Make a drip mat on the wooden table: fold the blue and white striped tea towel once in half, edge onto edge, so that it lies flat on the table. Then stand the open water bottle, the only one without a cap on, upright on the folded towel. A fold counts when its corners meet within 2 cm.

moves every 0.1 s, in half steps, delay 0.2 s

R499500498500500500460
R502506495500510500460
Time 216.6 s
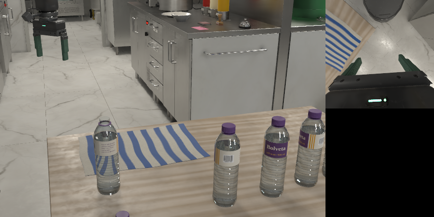C521 R401586598500600500413500548110e340506533

R509514488500524500460
R514520485502534499500
R515524482502536499500
R513522483500536500460
R514522485500536500470
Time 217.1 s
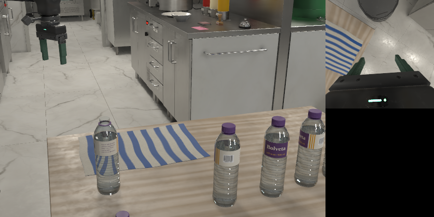C521 R404590595500600501426500567069e341506532

R515522482502536499500
R515522482502536499500
R513522483502534499500
R514522485502534499500
R514522485500536500500
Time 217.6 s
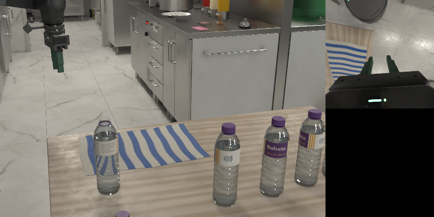C521 R408597591500600502453499588039e342506533

R513522483500536500500
R513522483502536499500
R513522483502536499500
R515522484500534500500
R515522484500534500500
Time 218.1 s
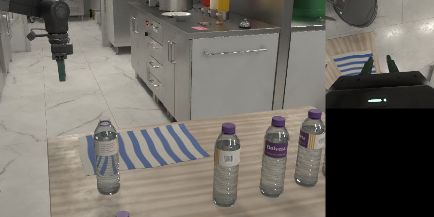C521 R412603586501600503487498599039e345506534

R513522483500536500500
R513522483502536499500
R514522485501536497500
R513522483499536498500
R513522483500534500500
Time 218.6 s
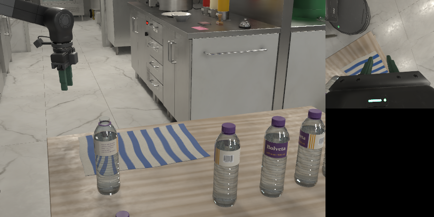C521 R416610582502600503521497598039e348507535

R513522483502534499500
R514522485502536499500
R513522483500536500500
R515522484500536500500
R514522485502536499500
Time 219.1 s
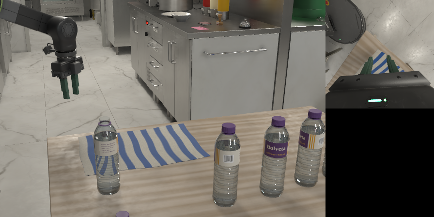C521 R421617577503600502553497585039e351508536

R513522483502534499500
R513522483502534499500
R514522485500536500500
R513522483500536500500
R513522483502536499500
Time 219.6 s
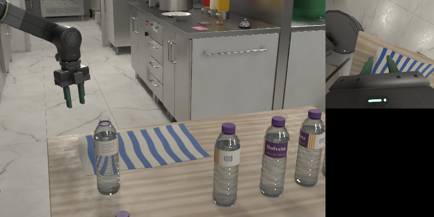C521 R425623573503600502579496562039e356510538

R513522483502536499500
R512528485500532500500
R510536488499528498500
R507550491499520498500
R502562495
